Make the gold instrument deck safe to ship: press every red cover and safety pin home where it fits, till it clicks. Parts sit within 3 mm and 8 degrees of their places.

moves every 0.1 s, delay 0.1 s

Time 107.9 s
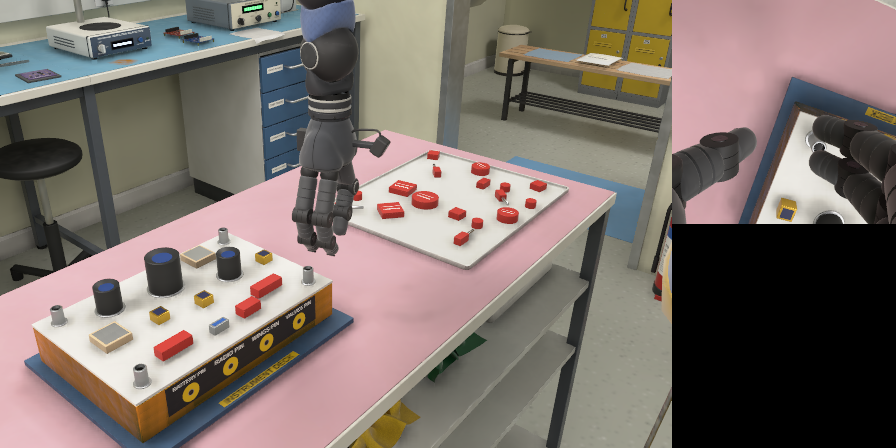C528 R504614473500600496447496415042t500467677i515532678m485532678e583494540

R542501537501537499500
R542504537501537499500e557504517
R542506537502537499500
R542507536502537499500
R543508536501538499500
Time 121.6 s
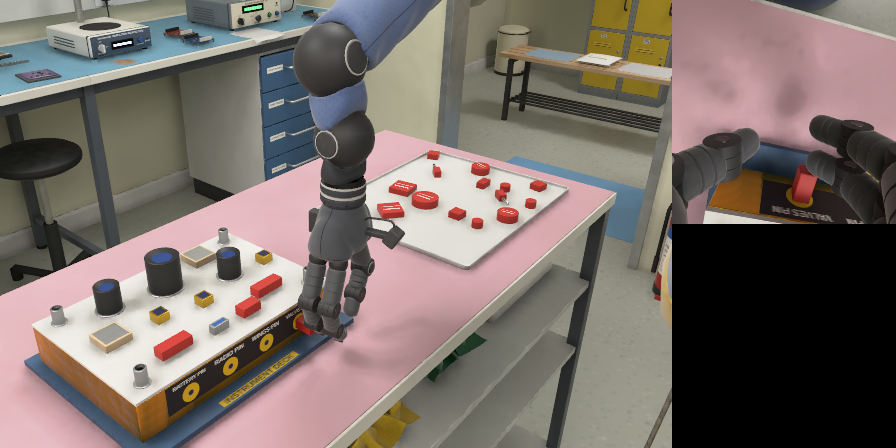C528 R503633446498600498449497414039t500468676i515530678m485530678e561505527

R511468530500506500500
R516472542500508499500e540475524
R518477551500510499500
R519482554501510499500
R520487556501510499500
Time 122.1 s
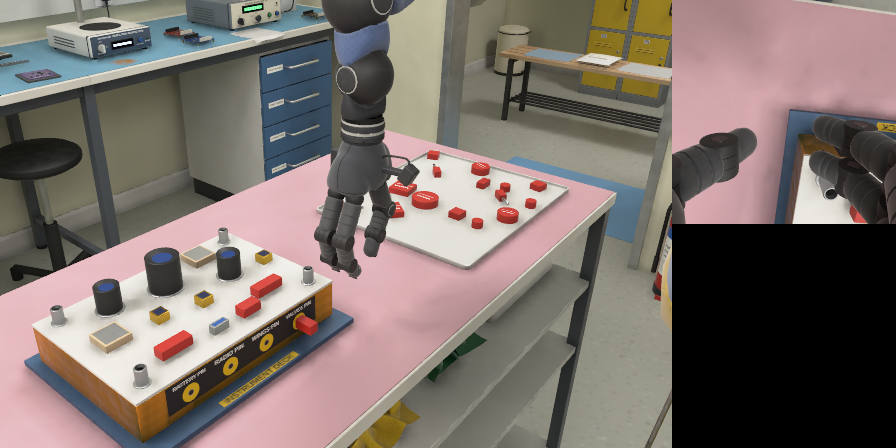C528 R511618467498600498438497422042t500467676i515532678m485532678e579493538

R520490557501511499500e553490519
R520492557501511499500e551491517
R520494556501510500500e550494513
R521497557501510499500e549496512
R521497558501511499500e546498509
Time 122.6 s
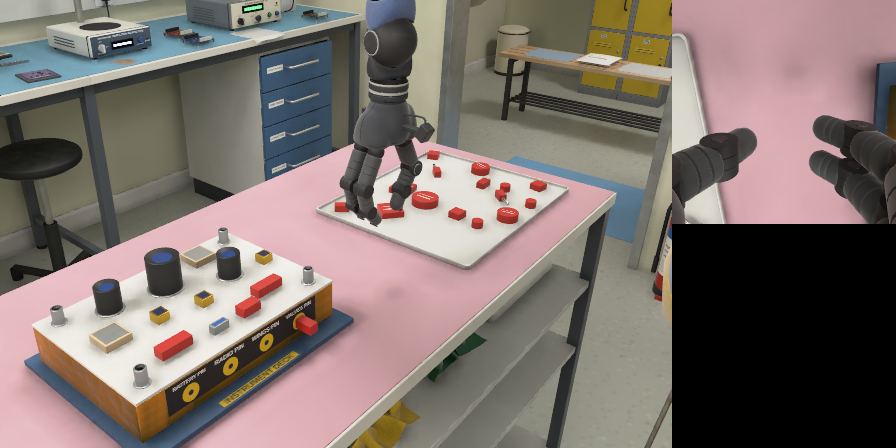C528 R522615499498600499424498435042t500467676i515532678m485532678e607488548

R520499556501511500500e542499506
R521500557501511500500e541498505
R521501556501510499500
R520501557501510499500
R520503556501511500500
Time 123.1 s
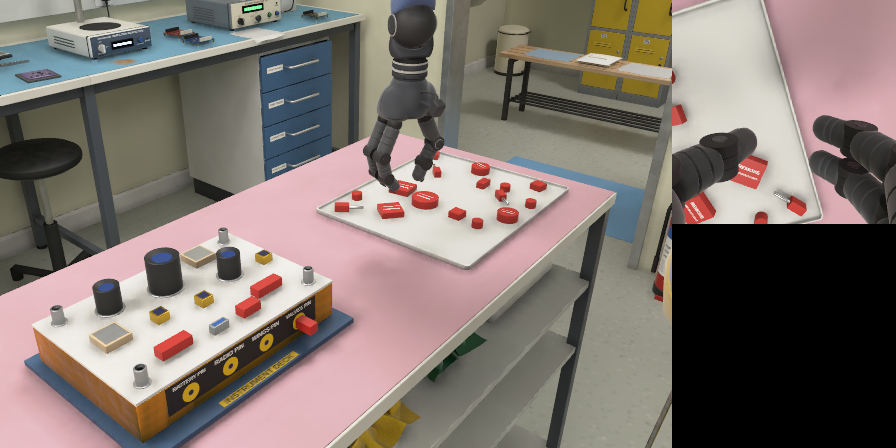C528 R533615530499600499413499451042t500467676i515532678m485532678e629487551

R521504557501511500500e525501500
R521505557501511499500
R520505557501511500500
R521508557501510500500
R520508556501510500500e507504501
